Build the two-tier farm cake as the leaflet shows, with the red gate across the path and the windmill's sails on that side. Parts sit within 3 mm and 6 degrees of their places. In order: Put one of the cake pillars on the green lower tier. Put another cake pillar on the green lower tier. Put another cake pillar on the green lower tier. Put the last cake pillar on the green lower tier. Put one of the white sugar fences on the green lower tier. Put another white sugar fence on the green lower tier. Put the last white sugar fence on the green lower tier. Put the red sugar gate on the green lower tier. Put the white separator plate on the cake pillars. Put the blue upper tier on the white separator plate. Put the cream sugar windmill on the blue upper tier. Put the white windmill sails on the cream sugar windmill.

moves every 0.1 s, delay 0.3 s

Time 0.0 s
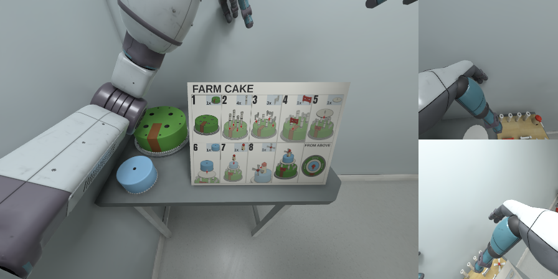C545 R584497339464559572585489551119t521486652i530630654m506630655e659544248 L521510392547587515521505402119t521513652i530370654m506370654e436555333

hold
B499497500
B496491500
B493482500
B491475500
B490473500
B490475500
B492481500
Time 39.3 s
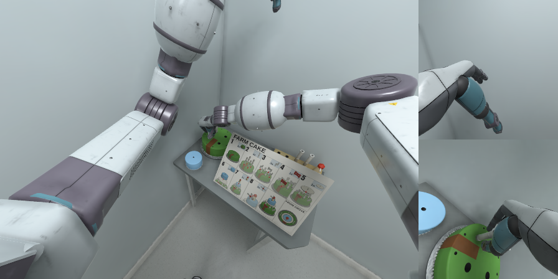C545 R498644407520594529424496565016t522533653i523584655m509554589e599543323 L550492396559574531468557424119t522514652i530370654m506370654e455568344

R541473488500505500500t500498500i500501500
R547479486500505500500m500500501
R549485486500505500500e538486474
R550490486500506500500e537490473
R550494486499506500500e536494471
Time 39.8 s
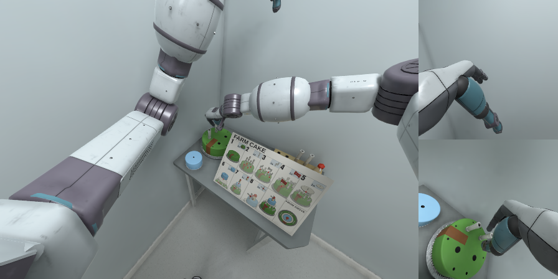C545 R513628403520594528427495569017t521532653i523584655m508555593e616533314 L550492396559574531468557424119t522514652i530370654m506370654e455568344

R550497485499506500500e535497469
R551498486500506500500e533498468
R551501485500506500500e532500467
R551502486500505500500e531501467
R551502487500505500500e529502466
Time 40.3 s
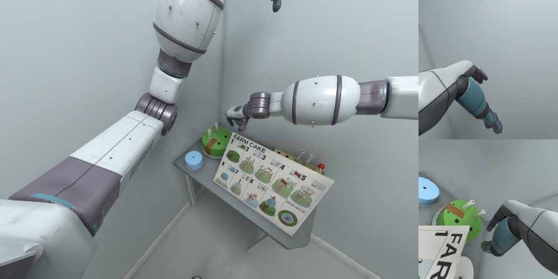C545 R538623395522594527434494575018t521531653i523585655m509554593e631530301 L550492396559574531468557424119t522514652i530370654m506370654e455567344

R551504487500506500500e526503466
R551504487500506500500
R551506487500506500500
R551508487499506500500
R551508488500506500500
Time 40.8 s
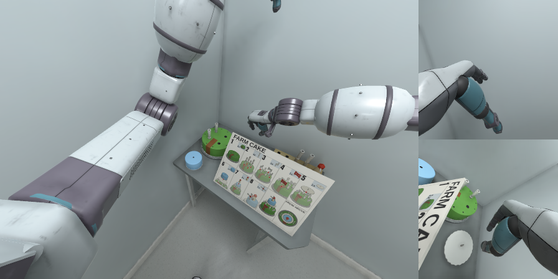C545 R565624388524594525442493581018t521531653i523585655m509554593e647531283 L550492396559574531468557424119t522514652i530370654m506370654e455567344

R551508488500506500500e517503467
R551510487500506499500e514503470
R550510488500507499500
R550512489499507500500
R549514489499507500500
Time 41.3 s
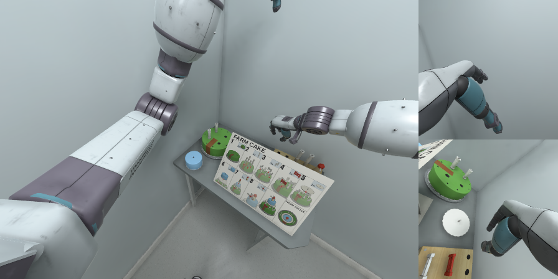C545 R592628381526594522451493587018t521531653i523585655m509554593e658534264 L550492396559574531468557424119t522514652i530370654m506370654e455568344

R546514491500507500500
R538515492500506500500
R530515494500505500500e503504490
R520515496
R511512499500501499500
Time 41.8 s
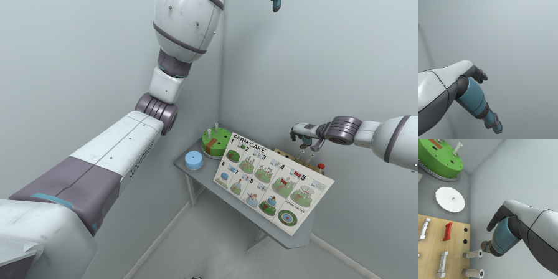C545 R620635375529594518463493593018t521531653i523585655m509554593e665539248 L550492396559574531468557424119t522514652i530370654m506370654e455568344

R504509499500501499500
R501504500
hold
hold
R500509501
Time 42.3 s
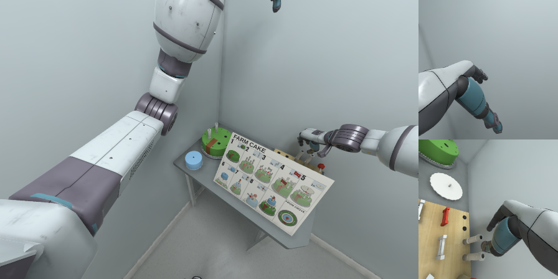C545 R628642373530594517467494594018t521531653i523585655m509554593e665540247 L550492396559574531468557424119t522514652i530370654m506370654e455568344

R500520501
R500528501
R500528501t500501500i500497500
R501523501t500505500i501494500
R500517500t500508500i501491500
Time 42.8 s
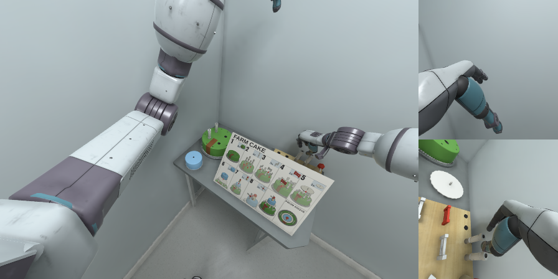C545 R628646373530594517467494594018t521531653i523585655m509554593e665542249 L550492396559574531468557424119t522514652i530370654m506370654e455568345

R499509499t500510500i501492500
Rt500510500i501494500
Rt500503500i501495500
Rt500501499i500494498
Rt501507497i502488496m500500497
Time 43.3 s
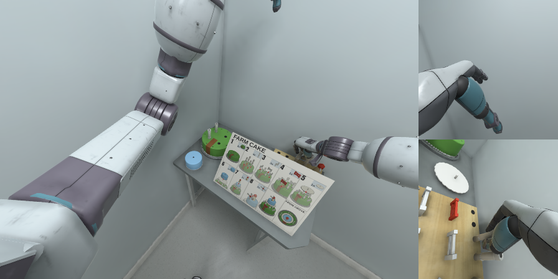C545 R628657373530594517467494594005t521540653i524576655m509554593e664547252 L550492396559574531468557424119t522514652i530370654m506370654e455567344

Rt502516495i503484494m500499496
Rt502518494i502485494m500500496
Ri502484495m500500496
R500499500m500500496
R500495500i503483494m500500496
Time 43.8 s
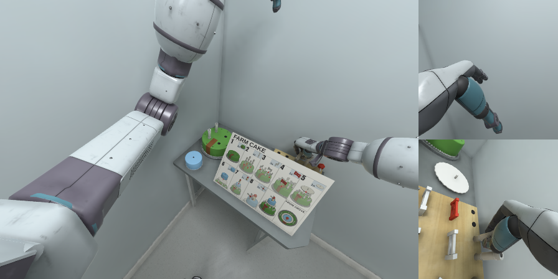C545 R628657373530594517467494594003t521540653i525572655m509554590e664547251 L550492396559574531468557424119t522514652i530370654m506370654e455568344

R500490500m500500496
R500485500
R499481501t503517495m500500496
R495478502500501500500
R489476504499502500500
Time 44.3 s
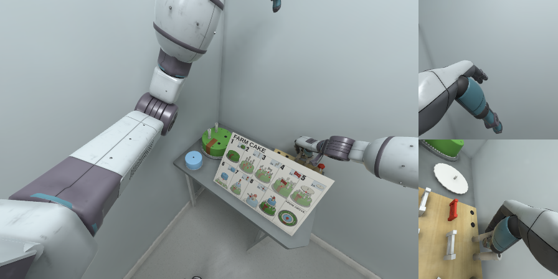C545 R628654373530594517467493594002t521540653i524572655m509554583e664545250 L550492396559574531468557424119t522514652i530370654m506370654e455568344

R477477509499504500500m500501498
R465479513500506500500
R456483516500507500500
R452484518500507500500e485496538
R450486519500507500500e481495542
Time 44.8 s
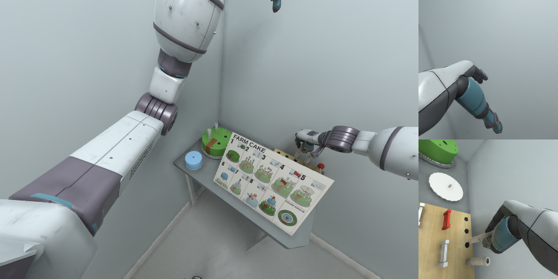C545 R621642376531594516471494596003t521540653i524572655m509555579e663542254 L550492396559574531468557424119t522514652i530370654m506370654e455568345

R450488518500507499500e479496543
R450489518500507499500e476497544
R450491518500506500500e473498544
R450490519500506500500
R450491519500506500500
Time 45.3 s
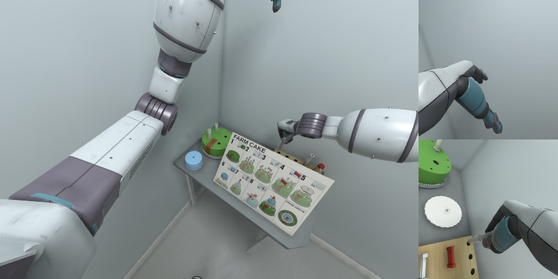C545 R596634385533594511484494598003t521540653i524572655m509555579e653541275 L550492396559574531468557424119t522514652i530370654m506370654e455568344

R449494518500506500500
R449494518500506500500
R450493519500507499500
R450495519500507499500e457499540
R449496518500506500500e455500537
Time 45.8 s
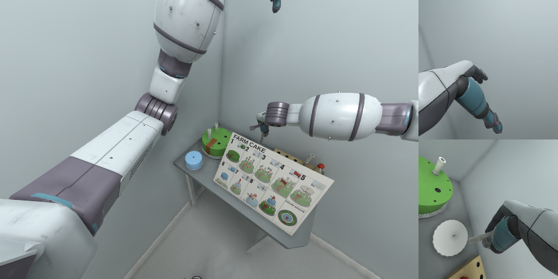C545 R569630395533594507496494600003t521540653i524572655m509555579e636541298 L550492396559574531468557424119t522514652i530370654m506370654e455568344

R450497518500506500500e454502534
R451498518501507500500
R453503516501507500500
R459506514500506500500
R468507512500506499500
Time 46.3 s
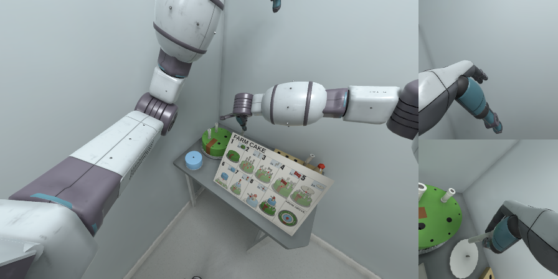C545 R543628404534594503508494600003t521540653i524572655m509555579e612541317 L550492396559574531468557424119t522514652i530370654m506370654e455567344

R479509508t504518495i502485495m500501500
R488511504501502500500
R495508502
hold
hold
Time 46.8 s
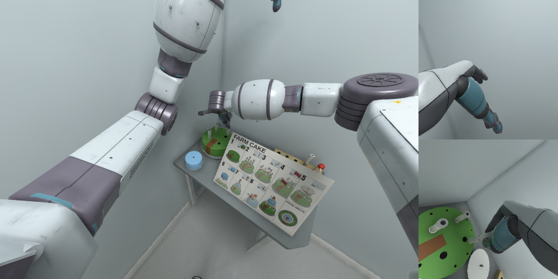C545 R526631410535594499518495598003t521540653i524572655m509555579e596545325 L550492396559574531468557424119t522514652i530370654m506370654e456567344

hold
R500501500
hold
hold
R501501501
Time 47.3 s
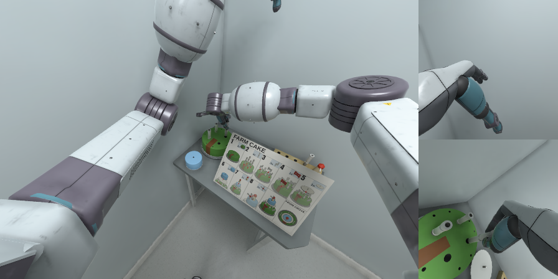C545 R525633411535594499518494598003t522541653i524573655m509556579e594547325 L550492396559574531468557424119t522514652i530370654m506370654e455568344

R501503501
R501504500
R500503500
R500503500
R500504500
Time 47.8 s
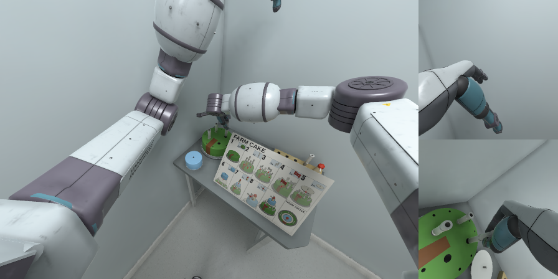C545 R525634411535594499518494598003t522541653i524573655m509556579e594547325 L550492396559574531468557424119t522514652i530370654m506370654e455568344

R500505500
R500505500
R500505500
R500505500
hold
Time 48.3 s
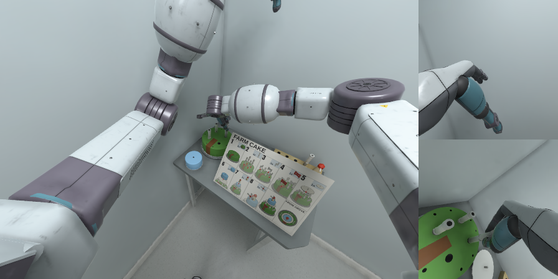C545 R525636411535594499518494598003t522541653i524573655m509556579e594548325 L550492396559574531468557424119t522514652i530370654m506370654e455568344

hold
R500500500
hold
hold
hold
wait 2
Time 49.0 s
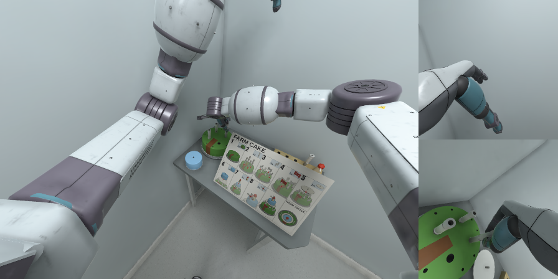C545 R525638411535594499518494598003t522541653i524573655m509556579e594549325 L550492396559574531468557424119t522514652i530370654m506370654e455568344

R500505500
R500510500
R500516500
R499516500t502513496i502487496
R500514500t501504499i501496499
R500510500t500499500i500501500
R500506500
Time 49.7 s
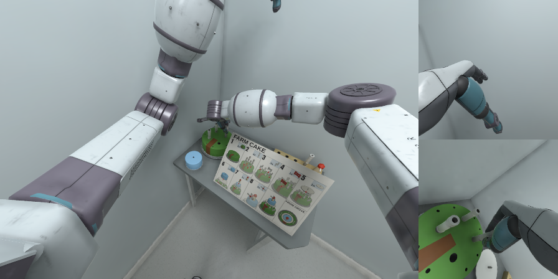C545 R525644411535594499518494598003t522541653i524573655m509556579e592552326 L550492396559574531468557424119t522514652i530370654m506370654e455568344

Rt500499500
Ri500501500
R501499500500500501500t500497500i499503500
Rt500493500i499508499m500498503
R500500500t500493500i499508499m500499504
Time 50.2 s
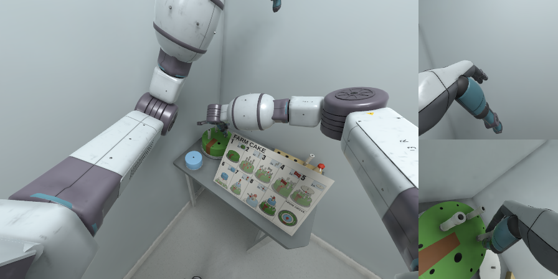C545 R525646411535594500518494598007t522538653i524575655m509556579e592554326 L550492396559574531468557424119t522514652i530370654m506370654e455568344

Rt500497500i499505500m500499509
Rm500501506
R503496499m500500504
R509488496500499500500m500500503
R519484493500497500500m500500503
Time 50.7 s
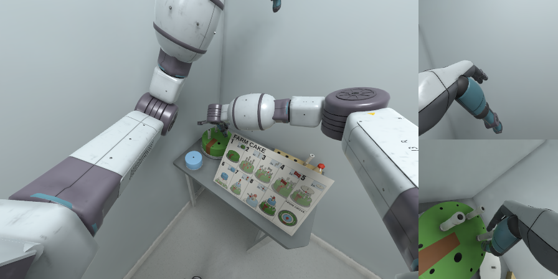C545 R525646411534594499518494598016t521532653i523584655m509555587e592554326 L550492396559574531468557424119t522514652i530370654m506370654e455568344

R529484488500495500500m500500503
R538487484500494500500t500499500i500501500m500500503
R545489482500494500500
R548492481500494500500
R549493480500494500500
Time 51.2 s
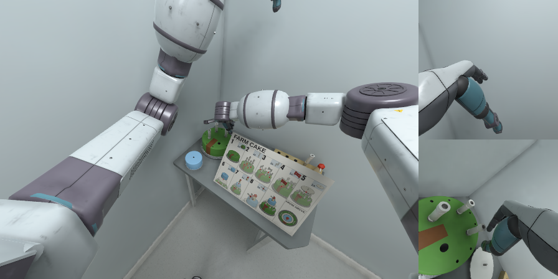C545 R534640407534594502513493599016t521533653i523584655m509555591e602549322 L550492396559574531468557424119t522514652i530370654m506370654e456568344

R549494480499494500500m500500501
R550495480499494500500
R550496480499494500500
R550497480499495500500
R549497480500495500500
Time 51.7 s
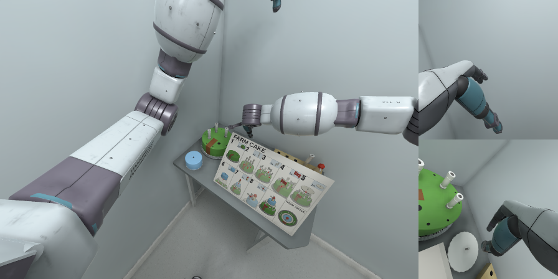C545 R562635396534594506500493600017t521532653i523585655m509554593e631542302 L550492396559574531468557424119t522514652i530370654m506370654e455568344

R549498480500494500500
R549499480500494501500
R550499480500495501500e529495454
R550500480499495500500
R550501481499494500500
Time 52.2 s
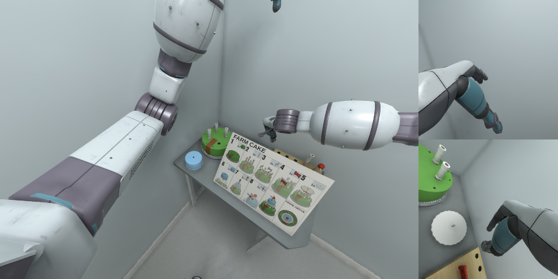C545 R588634386533594510489493599017t521532653i523585655m509554593e651541279 L550492396559574531468557424119t522514652i530370654m506370654e455568344

R550503480500494500500
R550503480500494500500
R549503480500494500500e515499457
R548505481500494500500e512499460
R543508482500494500500e509501466
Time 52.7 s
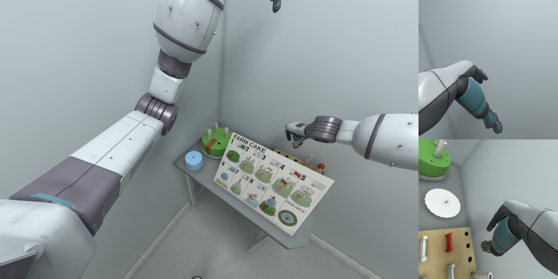C545 R615635375532594513479494597017t521532653i523585655m509554593e663540254 L550492396559574531468557424119t522514652i530370654m506370654e455568344

R536510485500495500500
R527512489500496500500
R518512494500497500500
R510510497
R503507498
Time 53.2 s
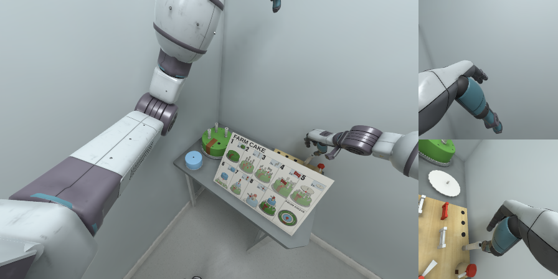C545 R635639367530594517469493595017t521532653i523585655m509554593e668541237 L550492396559574531468557424119t522514652i530370654m506370654e455568344

hold
hold
hold
hold
R500510501
R500519501
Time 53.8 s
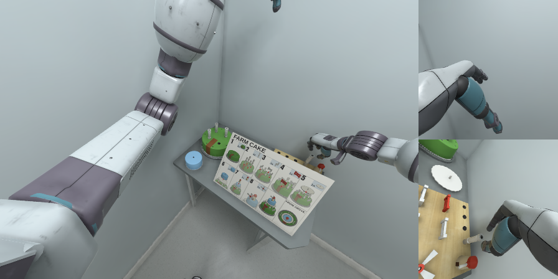C545 R638642366530594517468493594017t521532653i523585655m509554593e668542236 L550492396559574531468557424119t522514652i530370654m506370654e455568344

R500525501
R500525501t500501500i500497500
R500521500500499500500t500505500i501494500
R500515499t500508500i501491500
R500507499500500500500t500510500i501492500
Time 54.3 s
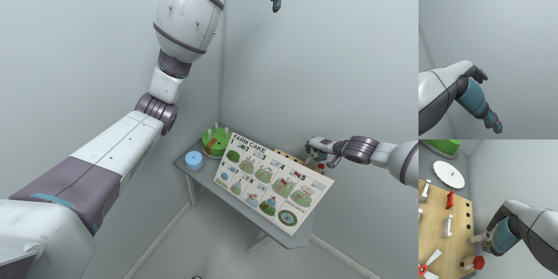C545 R638650366530594517468494594017t521532653i523585655m509554593e667544239 L550492396559574531468557424119t522514652i530370654m506370654e455568344

R499503499t500509500i501494500
Rt499500500i500497500
Rt500503498i501492497m500500499
Rt501510496i502486495m500499496
Rt503517495i503483494
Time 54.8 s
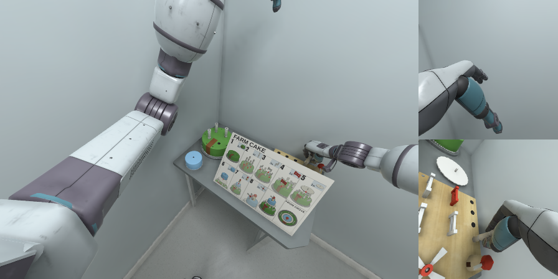C545 R638656366530594517467494594004t521541654i524576656m509554593e667546241 L550492396559574531468557424119t522514652i530370654m506370654e455568344

Ri503485495m500500496
Rm500500496
R500499500m500500496
R500495500t502516495m500500496
R500490500
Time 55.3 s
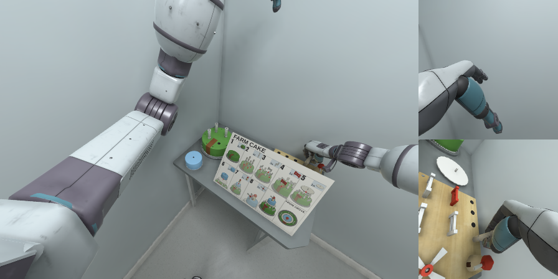C545 R638656366530594517467494594002t521541653i525573655m509554587e667546241 L550492396559574531468557424119t522514652i530370654m506370654e455568344

R500485500m500500496
R500482500
R495478502500501500500t503516495m500500497e501490497
R488475504500503500500m500501498
R476475508500505500500
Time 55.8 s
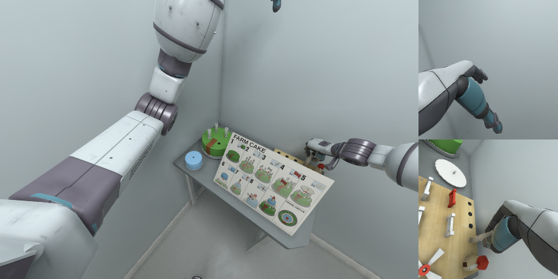C545 R638650366530594517467493594002t521541653i525573655m509554581e667544239 L550492396559574531468557424119t522514652i530370654m506370654e455568344

R465477510499507501500
R455480513499508501500
R451482514500509501500e490494535
R449484514500508501500
R450484515500508500500
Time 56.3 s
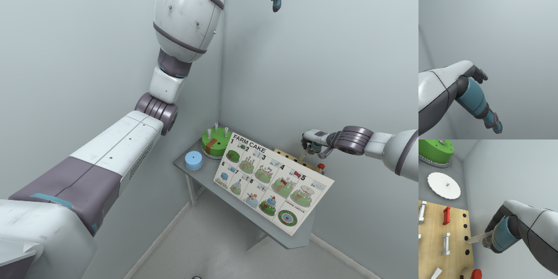C545 R624637370530594514477493597003t521541653i525573655m509555579e666541245 L550492396559574531468557424119t522514652i530370654m506370654e455567344

R449486514499507500500
R448487513500507501500e480494544
R448488513500507501500
R449488514500506500500
R448489513500506500500t504516495m500501499
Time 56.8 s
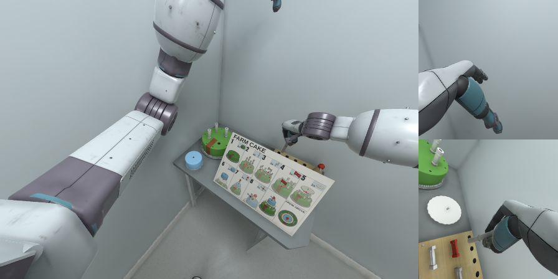C545 R597630377531595509491494599003t521541653i525573655m509555579e658538267 L550492396559574531468557424119t522514652i530370654m506370654e455567344

R448490513500506500500
R448490513500505500500e465494544
R448491513500505499500e463493543
R447491512500505499500e461495541
R447494512500504499500e459499540
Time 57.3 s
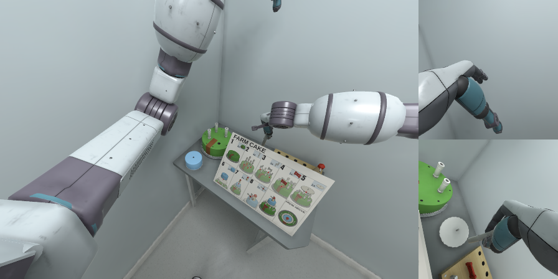C545 R569624384531595505503493600003t522541653i525573655m509556579e642536290 L550492396559574531468557424119t522514652i530370654m506370654e455567344

R448494513500504499500e458499537
R448495512500504499500e455500535
R447498511500504500500e453502533
R447501511500503499500
R449508510500503499500
